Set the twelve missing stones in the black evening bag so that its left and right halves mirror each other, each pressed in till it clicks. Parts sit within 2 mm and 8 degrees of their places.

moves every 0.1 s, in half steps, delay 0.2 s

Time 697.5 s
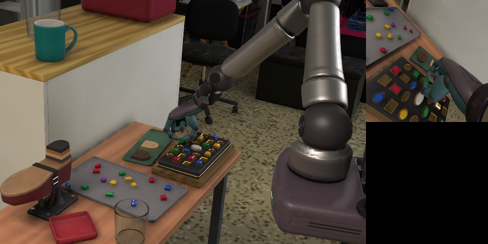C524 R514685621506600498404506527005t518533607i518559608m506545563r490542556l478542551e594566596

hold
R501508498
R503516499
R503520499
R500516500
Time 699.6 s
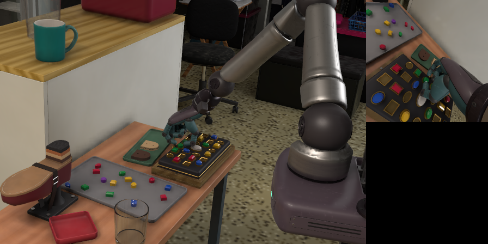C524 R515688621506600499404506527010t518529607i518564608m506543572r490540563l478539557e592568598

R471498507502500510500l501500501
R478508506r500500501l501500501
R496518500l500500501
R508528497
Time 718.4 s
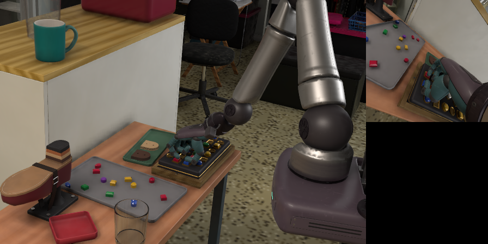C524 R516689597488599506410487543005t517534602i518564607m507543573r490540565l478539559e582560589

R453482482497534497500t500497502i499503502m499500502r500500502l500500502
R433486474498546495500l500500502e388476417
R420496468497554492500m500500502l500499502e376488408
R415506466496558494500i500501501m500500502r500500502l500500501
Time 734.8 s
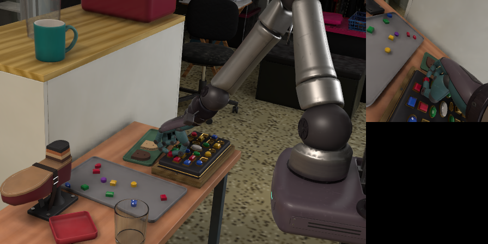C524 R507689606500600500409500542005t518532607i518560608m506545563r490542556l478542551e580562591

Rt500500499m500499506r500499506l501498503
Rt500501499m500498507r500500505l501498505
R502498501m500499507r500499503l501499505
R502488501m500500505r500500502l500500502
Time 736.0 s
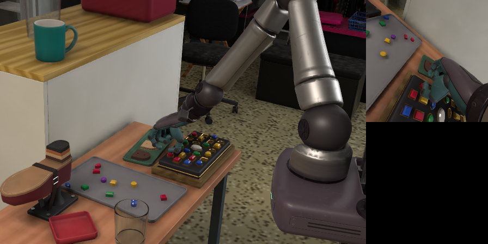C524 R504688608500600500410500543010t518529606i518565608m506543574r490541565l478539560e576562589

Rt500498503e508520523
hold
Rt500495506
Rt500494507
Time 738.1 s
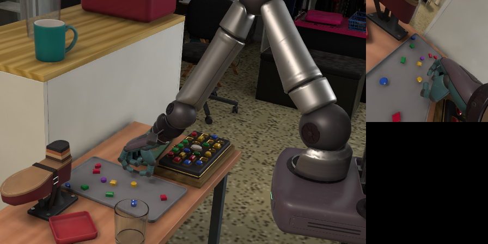C524 R485692578500600500409500542010t517529606i518565608m506543574r490540566l478539560e552563578

R501500498
hold
hold
R503514499
R502528501500502500500
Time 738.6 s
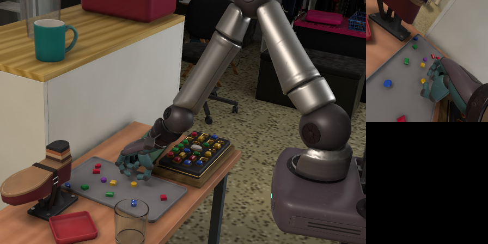C524 R484694577500600500409500543010t517529606i518565608m506543574r490540566l478539560e551565578

R502532501
R500524500
hold
R503504499
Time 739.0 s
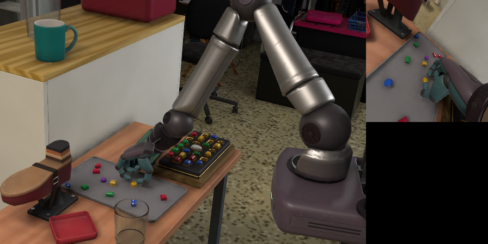C524 R484698577500600500410500543010t517529606i518565608m506543574r490540566l478539560e549568581

hold
hold
hold
Rt500504500i500495500
hold
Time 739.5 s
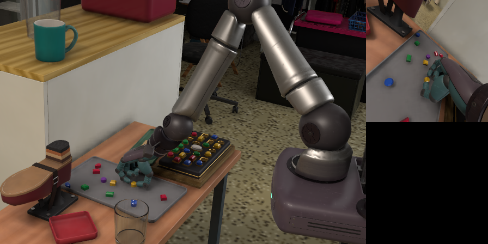C524 R484699577500600500410500543010t517529606i518565608m506543574r490540566l478539560e548569582

Rt500504500i500495500
Ri500495500
Rt500498500i500499500
Rt501500498i501498498m500500499r500500499l501500499
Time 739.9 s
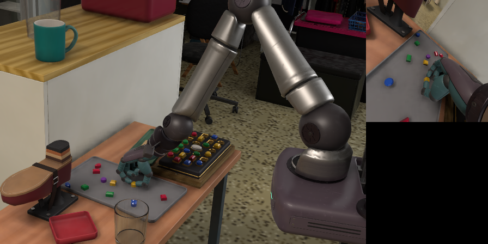C524 R484699577500600500410500543004t517533606i518560608m507543574r490540566l478539560e548569582

Rt501504497i501496497m500500497r500500497l501500497
Rt501507497i501494497
R502496501t500506498m500500497r500500497l501500497
R507482505i501493497m500500497r500500497
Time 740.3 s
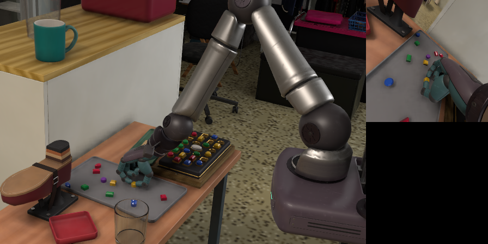C524 R484699577500600500410500543004t518532606i518559607m507543572r490540564l479539558e548569582

R519466512m500500497l500500498
R545448532m500500497r500500497l500500498
R573440553
R592444570m500500497r500501497l500501498
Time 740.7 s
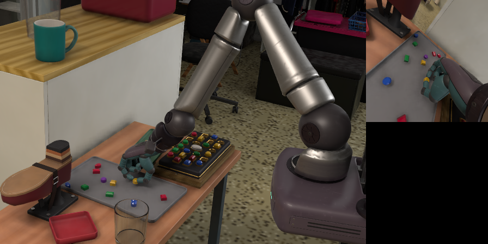C524 R485696578500600500410500543004t518532607i518559608m507544568r490540561l479540555e550567581

R602452576
R608462579m500500497r500501498l500501498
R610470579
R610476579
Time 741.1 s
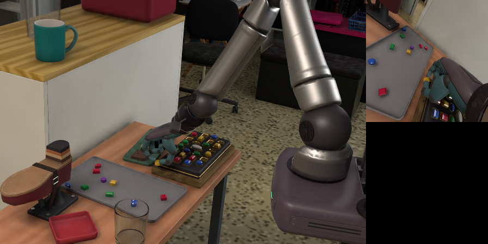C524 R501686590500600500410500543004t518532607i518559608m507544565r490540558l478541553e567558581

R609480581m500501499r500501499l500501499
R611484582
R611488582
R601496574r499502499
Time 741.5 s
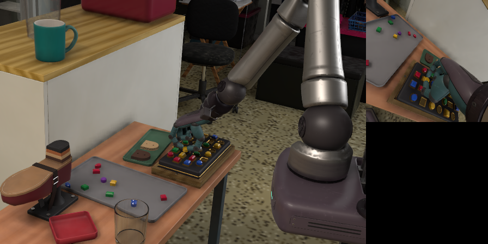C524 R520682604500600500410500543004t518532607i518559608m507544563r490541557l478541551e589556585

R584506562
R553518538
R525524517
R505522504
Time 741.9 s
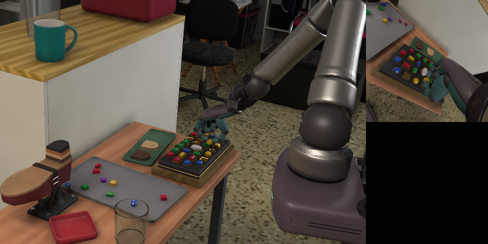C524 R537682617500600500410500543004t518532607i518559608m507545563r490543556l478542551e610559587

R498516499
hold
R501502498
hold
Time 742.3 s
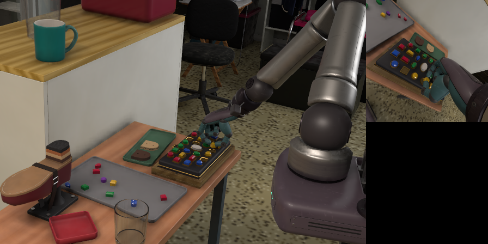C524 R539686618500600500410500543004t518532607i518559608m507545563r490543556l478542551e613563590

hold
R501506498
R499514497
R499518497
R500514500
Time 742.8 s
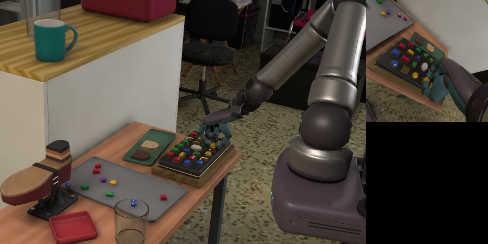C524 R539686618500600500410500543004t518532607i518559608m507545563r490543556l478542551e613563590

R501508498
hold
hold
R501500498
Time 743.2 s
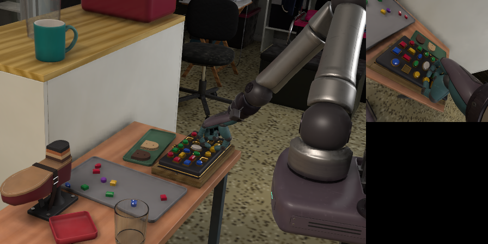C524 R539689618500600500410500543004t518532607i518559608m507545563r490543556l478542551e613565593

hold
Rt499504498i501495498
Rt500501499i501498499
Rt500499500i500501500
Rt500496502i499503500
Rt500495501i499504500
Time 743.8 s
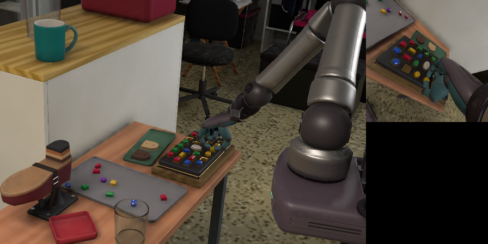C524 R539689618500600500410500543004t517533607i518559608m507545563r490543556l478542551e612565593

Rt500498500i499504500m500499502r500499502l500499501
Rt500500499m500499506r500498504l501498503
Rt500501499m500498507r500499503l501498506
R500498500m500500506r500499506l500500504
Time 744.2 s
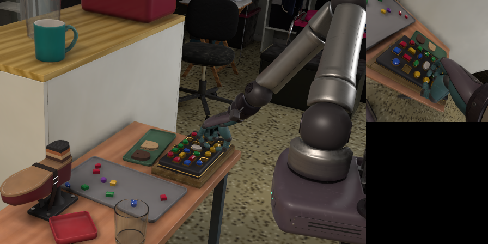C524 R539689618500600500410500543010t518528608i518563608m507544563r490543556l478542551e613565593

R500490500m500501505l500500502
R497482501m500501504r500500503l500500502
R484482506r500500502
R473490512r500500502
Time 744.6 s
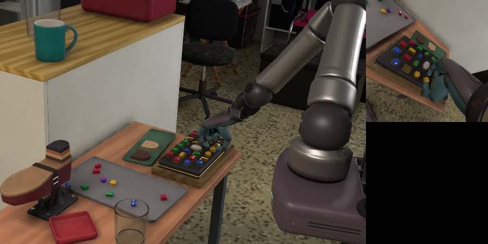C524 R539689618500600500410500543010t518529607i517564608m507543571r490541563l478540556e613565593

R474504511l501500501
R487514505r500500502l501500501
R503524499
R511528496l500499501
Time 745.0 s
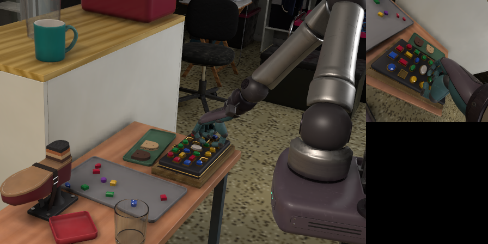C524 R535687620500600500410500543010t518529607i517564608m507544574r490541565l478540558e609564592

R511526494
hold
Rt500495506
Rt500494507l501500500
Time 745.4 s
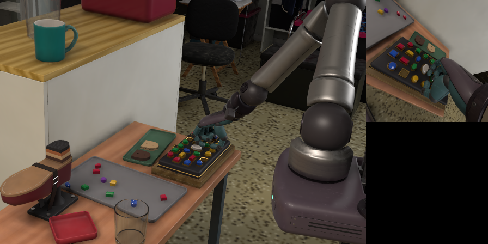C524 R536689620500600500410500543006t517533602i517564608m507544574r490541566l478539559e609565594

Rt500492508
R500516500499498502500
R497508501t500491509
R495498502t500491509
R490488498t500491509
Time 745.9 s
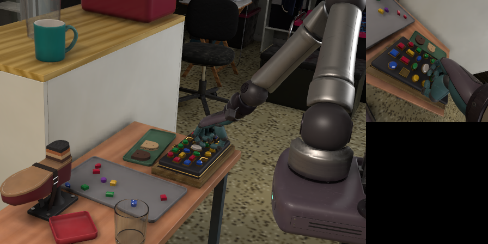C524 R536689620501600500410500543006t517533602i517564608m507544574r490541566l479539559e609565594

R482482490501498503500t500491507
R455478468502494505500
R425476446503490508500
R403482432503490508500t500503497e438494504
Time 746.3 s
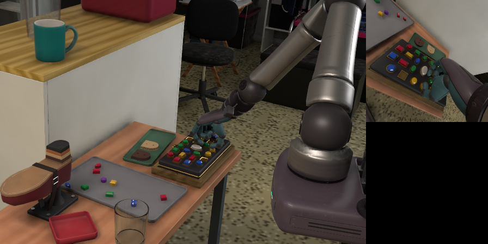C524 R534687620500600500410500543012t517527610i517564608m507544574r490541566l479539559e608564593

R396492427503488508500t500506495e426500510
R394500427503488508500t500506496
R394506427503488508500
R394510427502490510500t500502499
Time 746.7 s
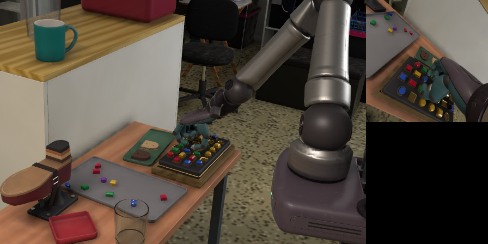C524 R519684610496600502407496537013t518526609i517564608m507544574r490541566l479539559e599562593

R394514427502490510500
R395518429502488510500
R395520429503488508500
R397522430503488508500e408542506
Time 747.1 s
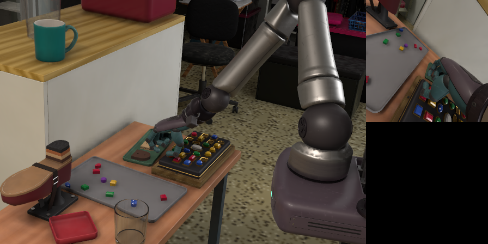C524 R500686597491600503405490530009t518530607i517564608m507544574r490541566l479539559e582565595

R400522429502490510500e412546503
R412522436502490510500e424548505
R429522448502490510500
R450520464
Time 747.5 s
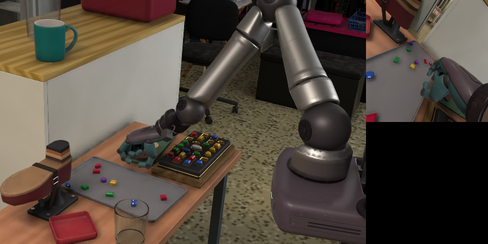C524 R481690585486599503404485523009t518530606i517564608m507544574r490541566l479539559e565572595

R470516478500496504500
R485508489
hold
hold
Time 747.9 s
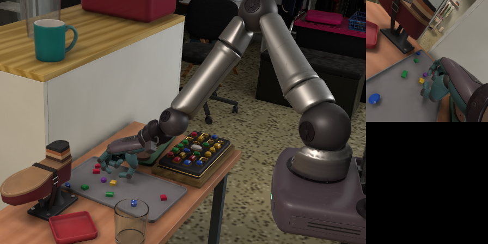C524 R470693577482598504404481519009t518530606i517564608m507544574r490541566l479539559e556578596

hold
R503514499500496500500
R503528499
R503532499500496500500
R503524499
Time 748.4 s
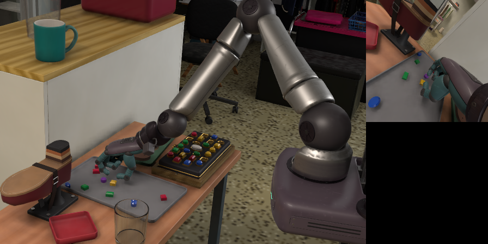C524 R469694577481598503404481518009t518530606i517564608m507544574r490541566l479539559e555580596

R502512501
hold
hold
R501500498
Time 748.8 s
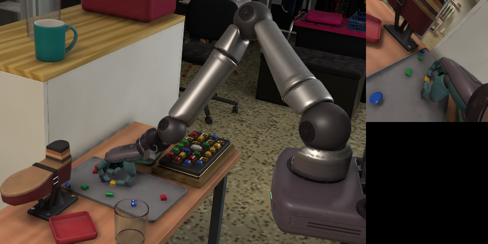C524 R469699577481598503403481516009t518530606i517564608m507544574r490541566l479539559e554584599

hold
Rt500504500i501494500
hold
Ri501494500
Rt500500499i500499499
Ri500497498r500500499
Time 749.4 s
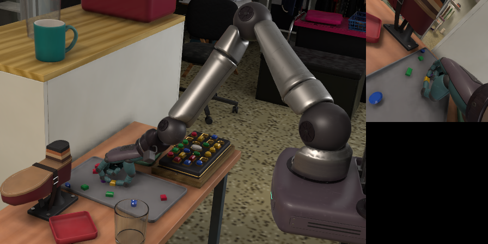C524 R469700577481598503403481516004t518533607i518560608m507544574r490541566l479539559e554584599

Rt501503498i501495497m500500497r500500497l500500498
R503496499
R510482502t500505498i501494498m500500497r500500497l501500497
R521466507500502500500t500506497i501493497m500500497r500500497
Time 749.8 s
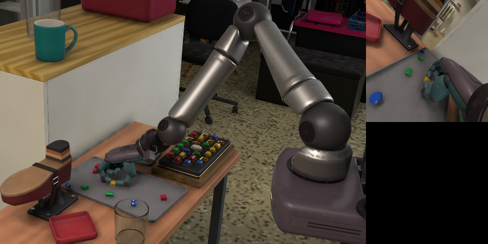C524 R469700577481598503403481516004t518532606i518559608m507544573r490541565l479539559e554584599

R550450521500508500500m500500497r500500497l501501497
R581444535501512498500t500507497m500500497r500500497
R607448546501514498500e600442499
R618458548501514498500m500500497r500501497l500500498
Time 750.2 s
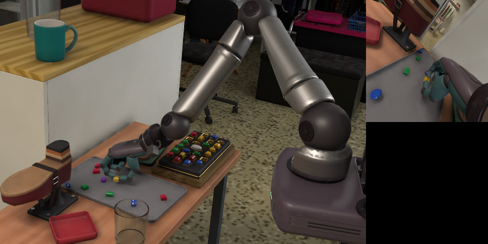C524 R473695578481598503403481518004t518532607i518559608m507544569r490540562l479539555e558579598

R622468550498516499500
R621474552498516499500m500500497r500501497l500501498
R621480552499516497500
R622482550501514498500
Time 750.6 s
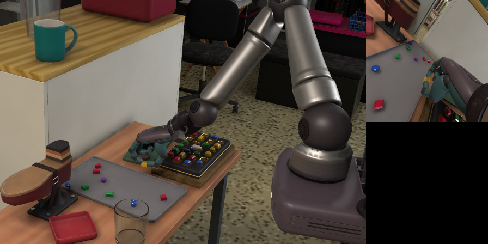C524 R492687587482598505405482526004t518532607i518559608m507544565r490541558l479540553e577570598

R624486551501514498500m500501499r500501499l500501499e627484483
R622488550499514497500e629490477
R611490545499514497500
R595494538498510499500
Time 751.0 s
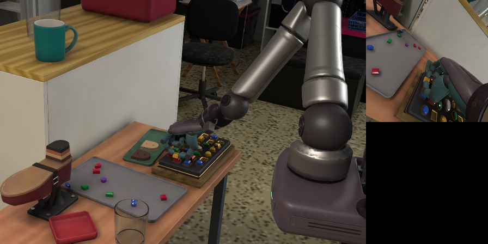C524 R514684596484598506408482535004t518532607i518559608m507544563r490542557l479541551e598565596

R561508524500506500500
R529518513
R507522503
R499516502
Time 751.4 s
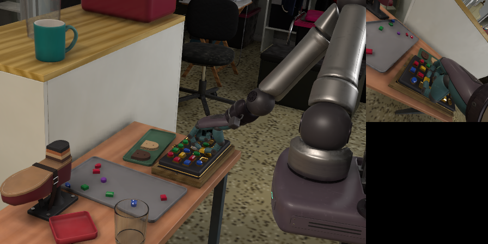C524 R531683603485599507411483541004t518532607i518559608m507545563r490542556l478542551e617566592

hold
hold
R499500497
hold
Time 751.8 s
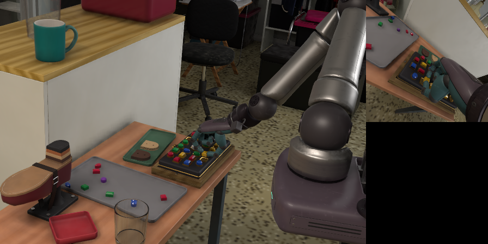C524 R532686604485599507411483542004t518532607i518559608m507545563r490542556l478542551e618568594

hold
hold
hold
R499506497
R499514497500502500500
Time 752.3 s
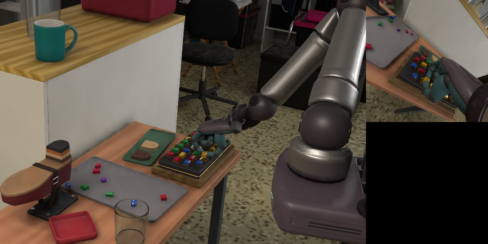C524 R532686604485599507411483542004t518532607i518559608m507545563r490542556l478542551e617568595

R499516497
R501514498
R501508498
R501504498
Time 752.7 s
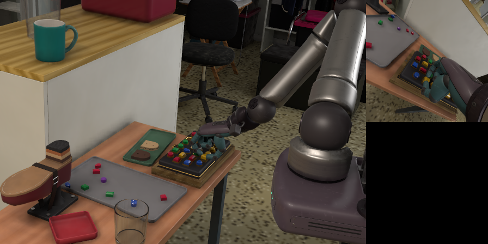C524 R532688603485599507411483542004t518532607i518559608m507545563r490542556l478542551e617570596

hold
hold
Rt500503498i500497499
Rt500499500i500499500
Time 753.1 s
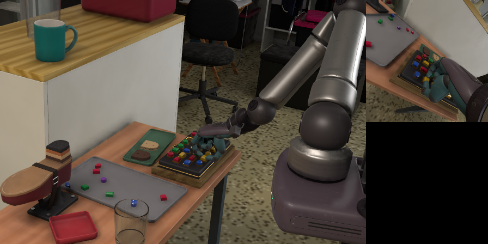C524 R532689603485599507411483542004t518533607i518559608m507545563r490542556l478542551e616571597

Rt500497501i500502500
Rt500495501i500504499
Rt500498500
Ri499504500m500499504r500500503l500499503
